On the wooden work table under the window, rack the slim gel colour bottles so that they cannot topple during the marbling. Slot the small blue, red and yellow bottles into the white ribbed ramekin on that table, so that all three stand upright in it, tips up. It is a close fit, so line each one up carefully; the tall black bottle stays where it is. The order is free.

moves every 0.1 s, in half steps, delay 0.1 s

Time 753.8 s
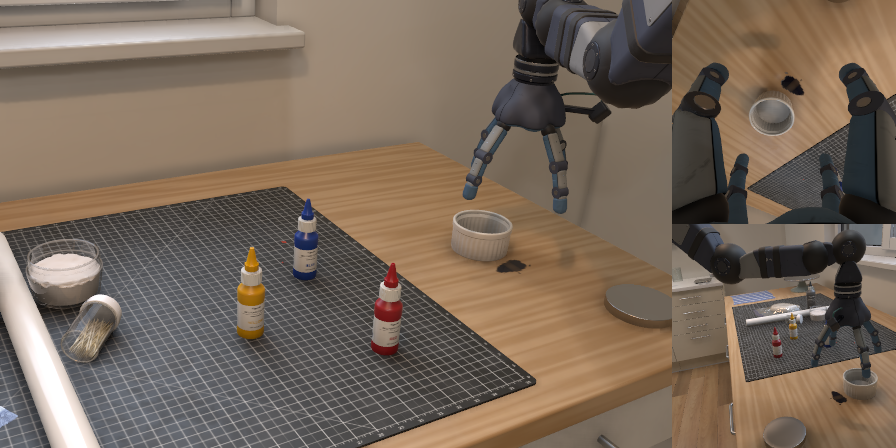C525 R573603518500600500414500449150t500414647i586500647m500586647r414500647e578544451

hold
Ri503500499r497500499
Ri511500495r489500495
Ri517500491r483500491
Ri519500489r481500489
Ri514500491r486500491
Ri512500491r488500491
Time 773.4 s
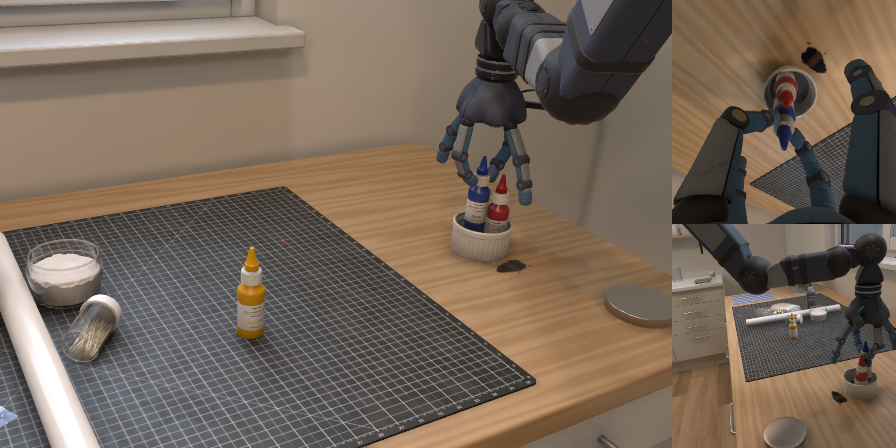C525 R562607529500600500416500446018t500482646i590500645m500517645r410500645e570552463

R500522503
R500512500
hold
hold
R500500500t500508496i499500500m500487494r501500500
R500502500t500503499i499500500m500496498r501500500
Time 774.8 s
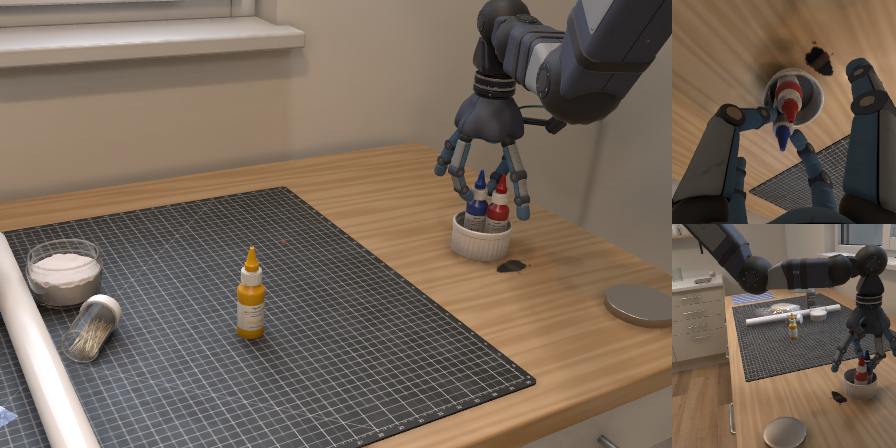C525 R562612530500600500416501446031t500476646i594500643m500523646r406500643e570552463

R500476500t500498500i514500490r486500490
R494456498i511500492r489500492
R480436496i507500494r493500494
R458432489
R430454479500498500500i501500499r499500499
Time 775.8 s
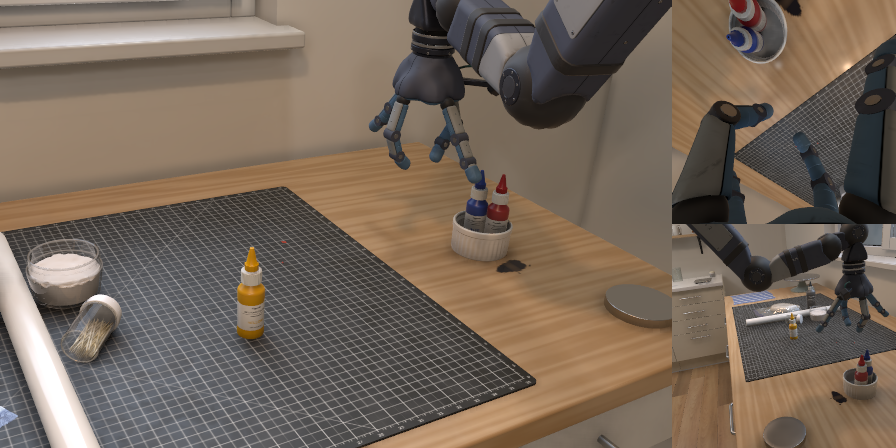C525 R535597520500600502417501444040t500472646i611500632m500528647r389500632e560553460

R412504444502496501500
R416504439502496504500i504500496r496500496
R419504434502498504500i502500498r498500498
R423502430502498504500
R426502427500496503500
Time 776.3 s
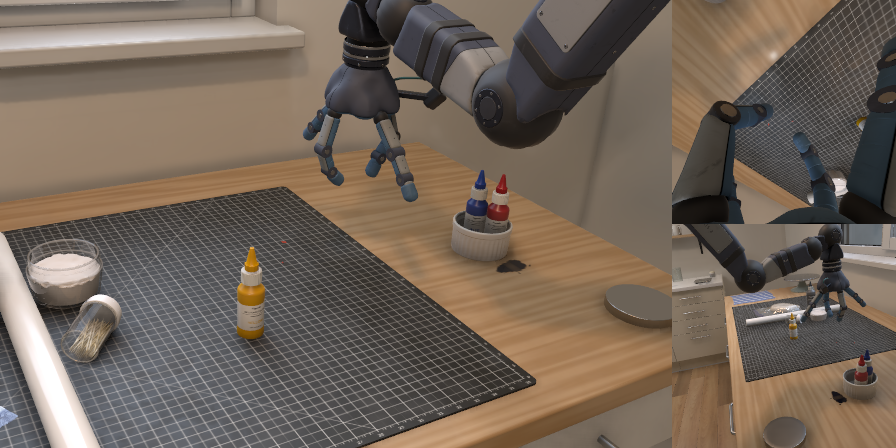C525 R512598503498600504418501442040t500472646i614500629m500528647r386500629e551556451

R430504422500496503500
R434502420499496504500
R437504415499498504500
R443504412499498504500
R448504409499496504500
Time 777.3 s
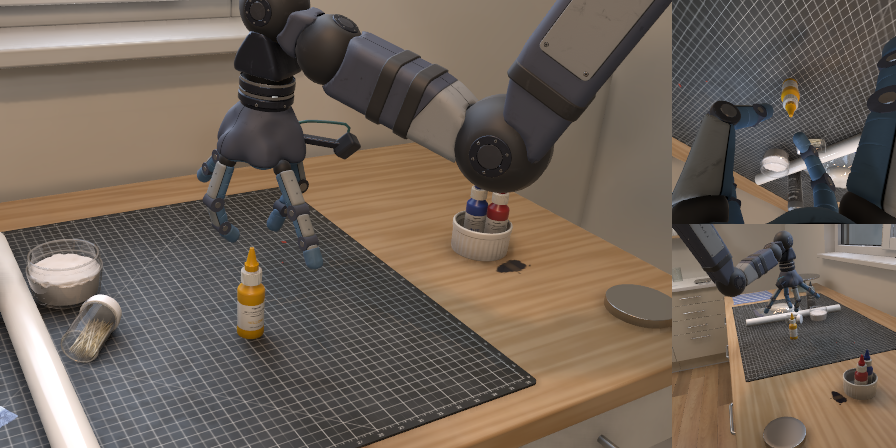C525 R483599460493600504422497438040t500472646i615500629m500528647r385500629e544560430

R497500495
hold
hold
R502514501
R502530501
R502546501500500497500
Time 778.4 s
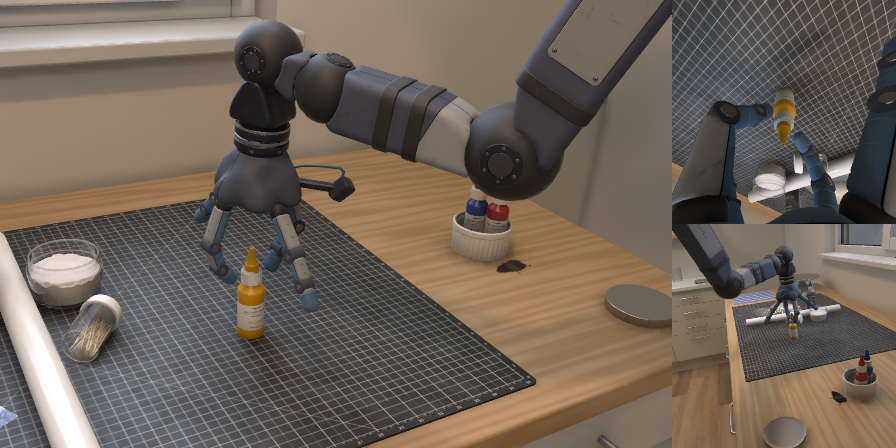C525 R483612459494600503422497438040t500472646i615500629m500528647r385500629e546561429

hold
hold
Rt500503500m500496500
Rt500506500m500493500
Rt500509500m500490500
Rt500511500m500489500
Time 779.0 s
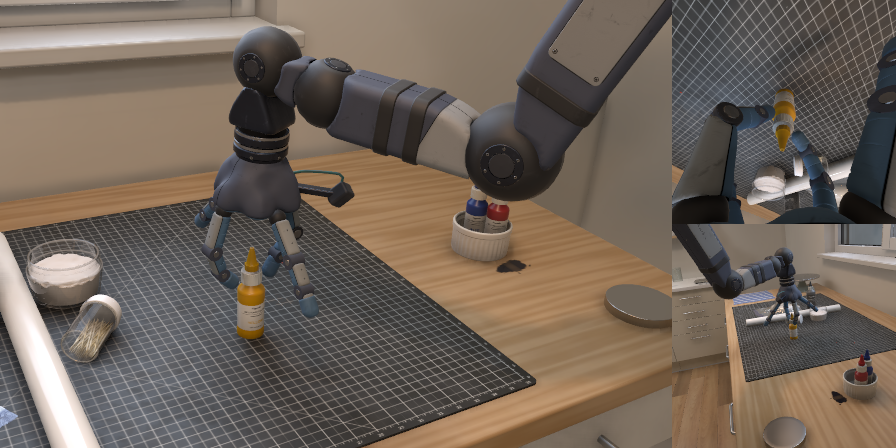C525 R483613459494600503422497438032t500476646i615500629m500524647r385500629e546561429

Rt500504500m500494499
Rt500502500m500498499
Rt500504498i499500501m500492496r501500501
Rt500510495i494500505m500486493r506500505
Rt500513493m500480490
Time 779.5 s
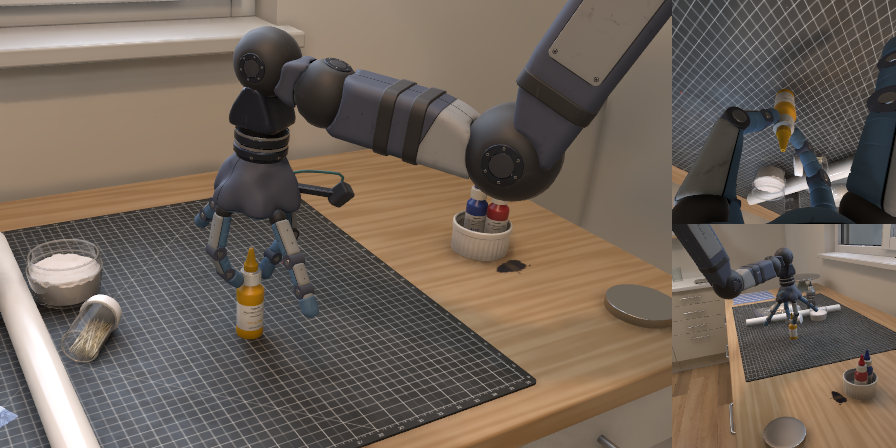C525 R483613459494600503422497438020t500481647i614500629m500518647r386500629e546561429

Ri494500505m500482490r506500505
R500494500i494500505m500481490r506500505
R502484501t500512494i494500505r506500505
R505472509500504500500i493500505r507500505
R512462523500508500500i493500504r506500504
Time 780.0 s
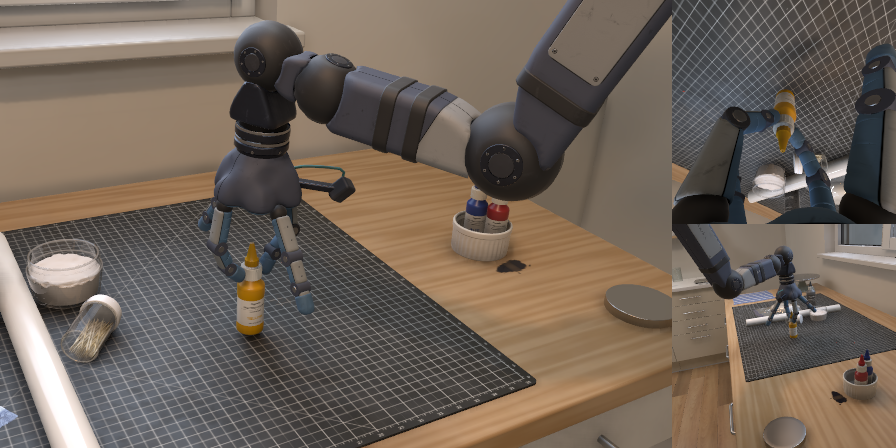C525 R483611459494600503421497438018t500482646i605500637m500517646r395500637e546561429

R524458543500512500500i496500502
R538462562500520500500i495500503m500482491r504500502
R551472573501526498500i493500504r504500502
R561484581501528498500r504500502
R569492582500530500500i496500502r505500502
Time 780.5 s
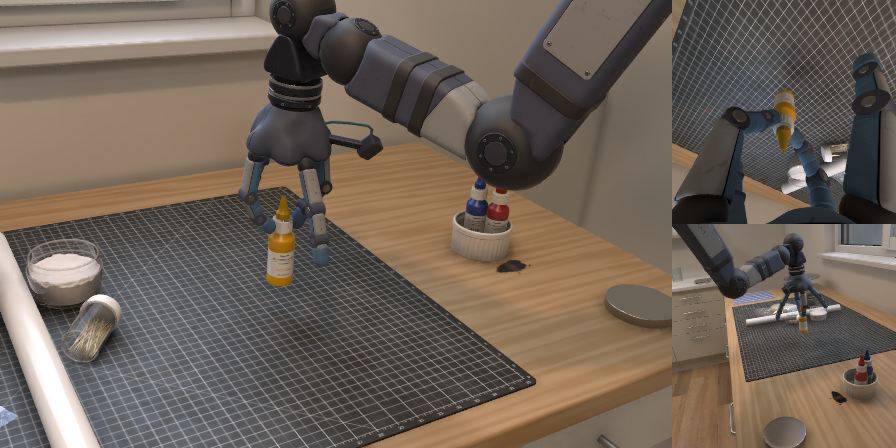C525 R493602474495600504412497453018t500482646i596500643m500517646r403500642e547561434

R576494580500530500500
R581496574503532500500i498500501r505500502
R584496571503532500500m501482491r504500502
R589498565503530500500
R591496559504530501500
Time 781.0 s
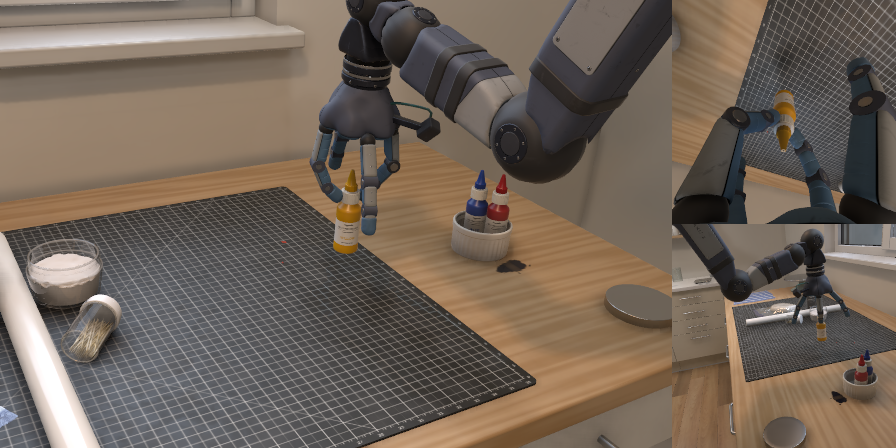C525 R515600495495600506402496480018t500482646i592500644m500517646r409500644e555561440

R595496554504532501500
R598496551503532500500
R598498544503532500500
R596498540503530500500
R589498539500528497500
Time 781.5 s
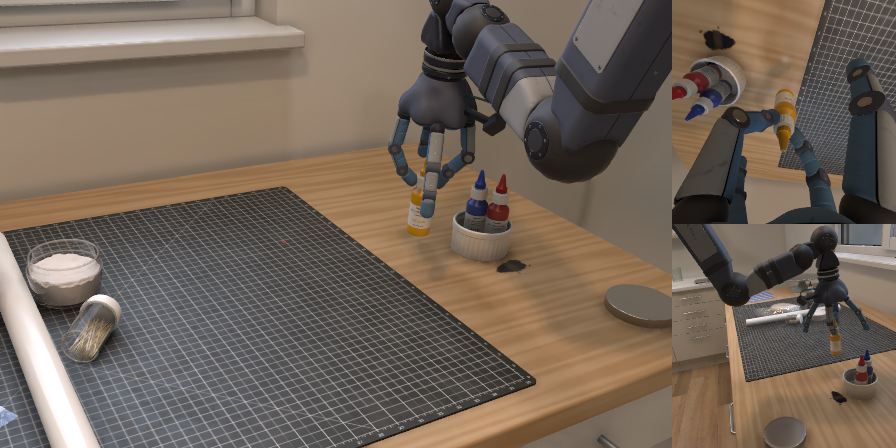C525 R541600508496599510401495510018t500482646i592500645m500517646r410500645e564562444

R582498541497526497500
R571498540496522499500
R556498538497516497500
R539500532497512497500
R525500523497508497500
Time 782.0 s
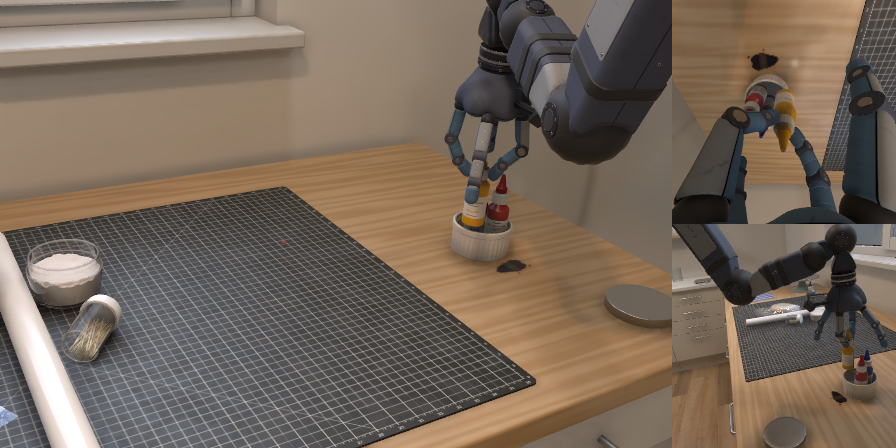C525 R560599519499600507404497529018t500482646i592500645m500517646r410500645e570559451

R514500514498504499500
R505500507500502500500
hold
hold
hold
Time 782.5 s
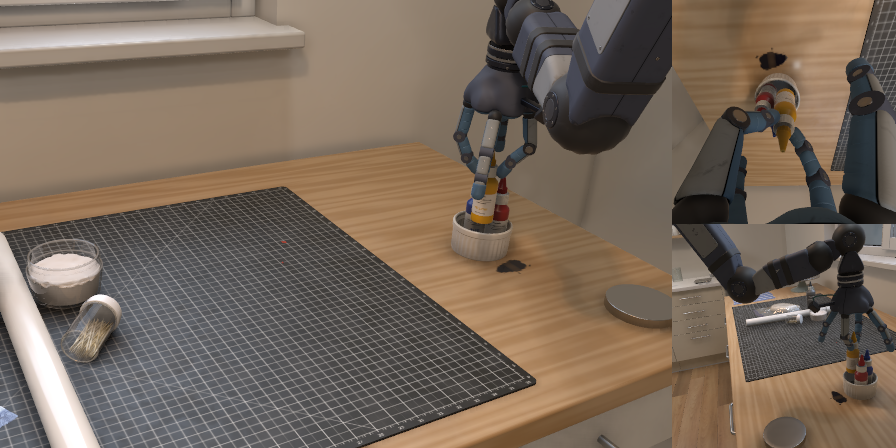C525 R563599521499600506405497533018t500482646i592500645m500517646r410500645e571558455

hold
hold
R500510500
R499520502
R499526502
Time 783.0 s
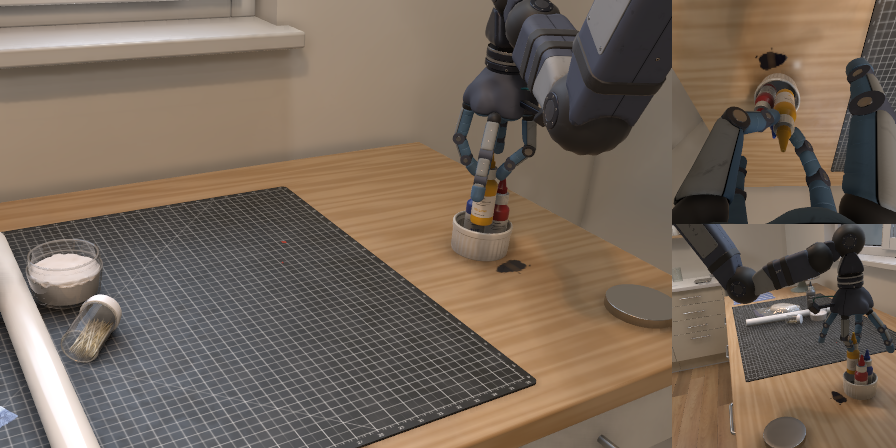C525 R563601521499600506405498532018t500482646i592500645m500517646r410500645e571558454

R499528502
R501532498
R501534498
R500530497
R498522499
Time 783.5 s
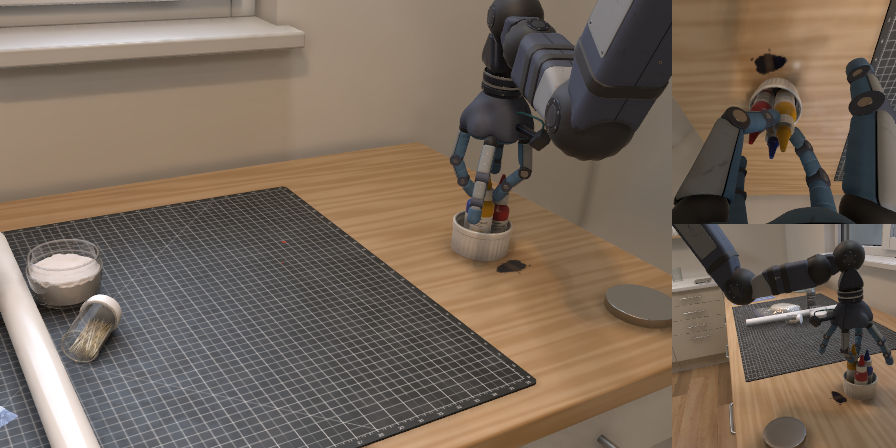C525 R563610521499600506405498533018t500482646i592500645m500517646r410500645e571559453

R500512500
hold
hold
hold
R499502502t500506497m499491496
Rt500499500m500499500
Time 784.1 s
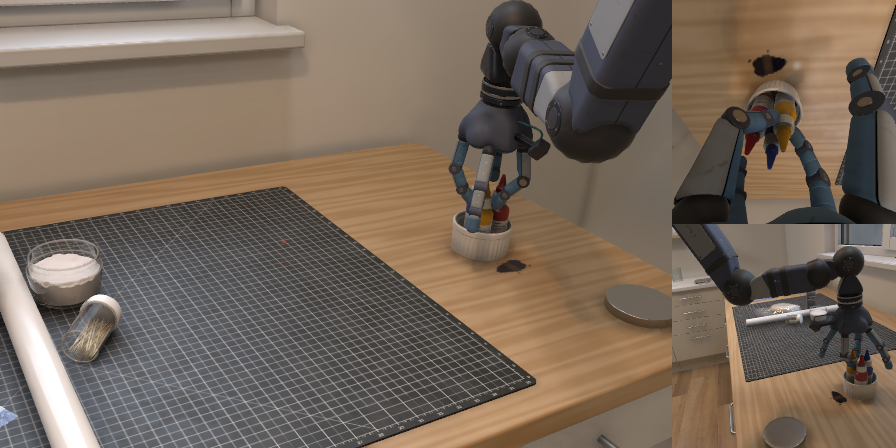C525 R563612521499600506405498532018t500482646i592500645m500517646r410500645e571559452

Rm500501500
hold
Rt500500499m500501500
Rt500499500m500501500
Rt500495500i501500499m500505500r498500499
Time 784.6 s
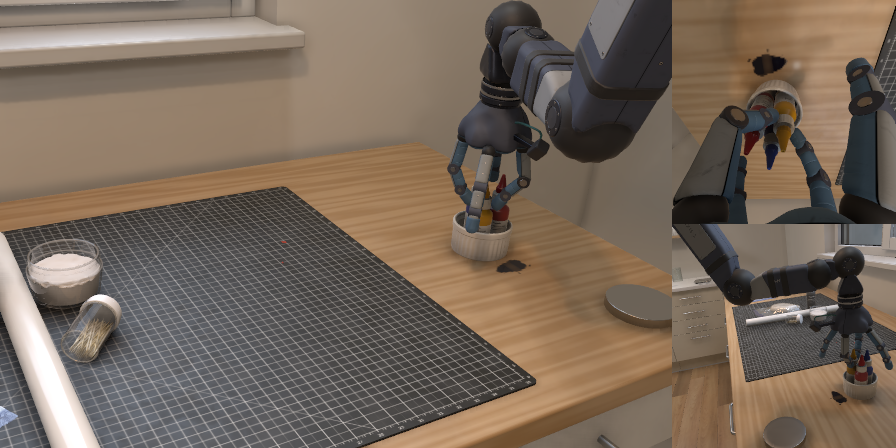C525 R562612521499600506405498532022t500480646i592500645m500519647r410500645e571559452

Rt500497500i505500497m500503499r494500497
Rt500495500i509500495m500506500r490500495
R501494498503500500500t500494500i514500492m500507500r485500491
R501480498507500501500t500491500i513500491m500510500r485500490
R500462497512500502500t500489500i512500491m500511500r487500491
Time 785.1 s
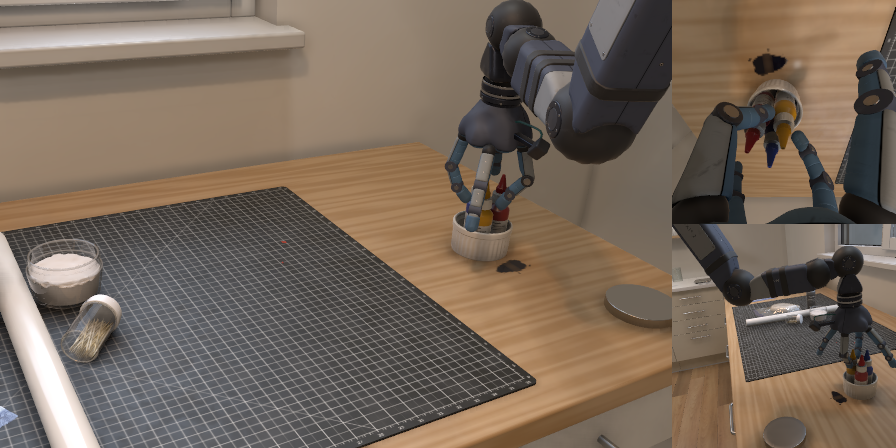C525 R563611521500600508405497532037t500473646i603500639m500526647r399500639e571559452

R498440496519500502500t500488500i509500493m500512500r491500493
R492426491523498503500t500488500i507500495m500512500r494500495
R476426478523492503500t500493500m500509500
R461432466520486504500i501500499
R451446455517484504500i501500499r499500499
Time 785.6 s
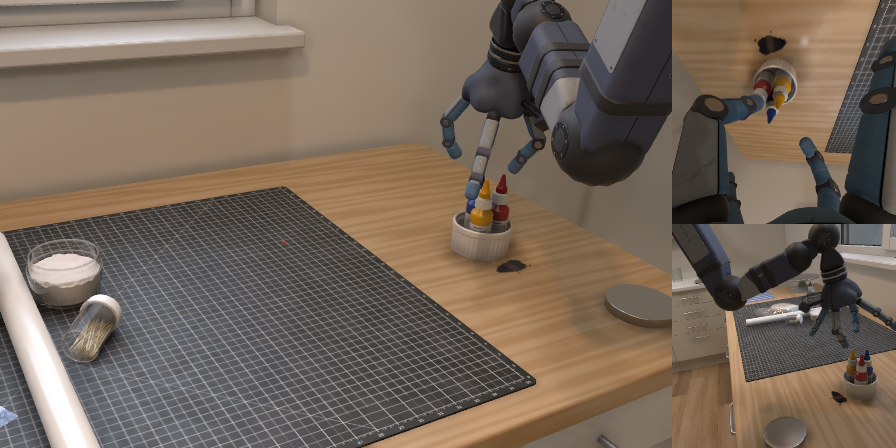C525 R559593518496596526405489527068t500457646i613500630m500541647r387500630e572563444

R451458455513484503500i502500498r499500499
R461472463509488502500
R476482475504492501500
R489492488502496501500
hold
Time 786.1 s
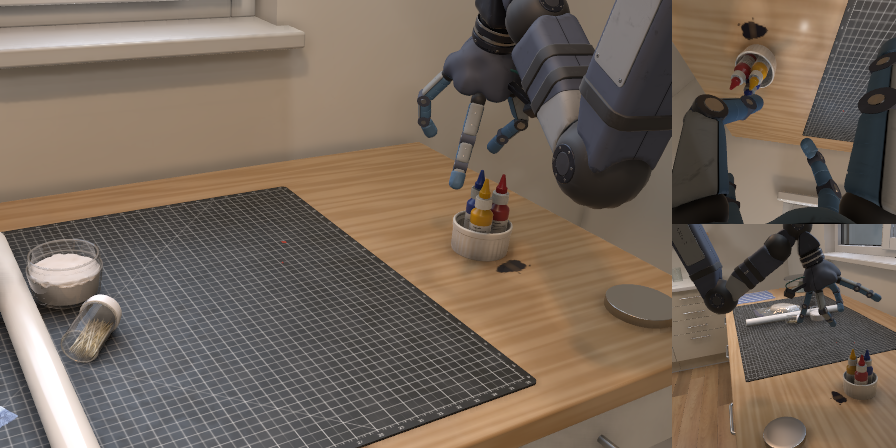C525 R549584509491593535402485516069t500457646i613500631m500543647r386500629e570565436

hold
R500500500
hold
hold
hold
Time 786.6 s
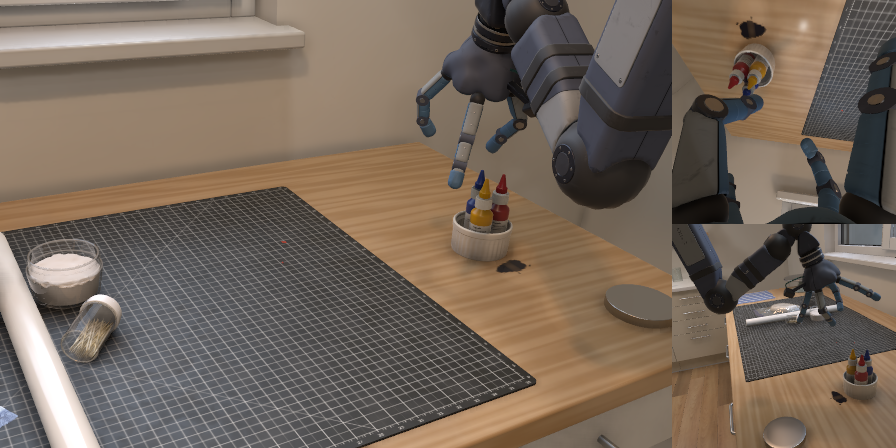C525 R549584509491593535402485516069t500457646i613500631m500543647r386500629e570565436

hold
hold
hold
hold
hold
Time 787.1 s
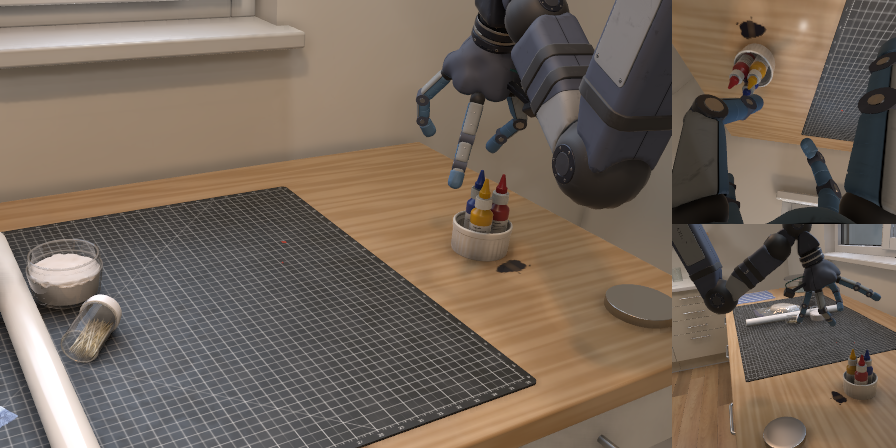C525 R549584509491593535402485516069t500457646i613500631m500543647r386500629e570565436

done
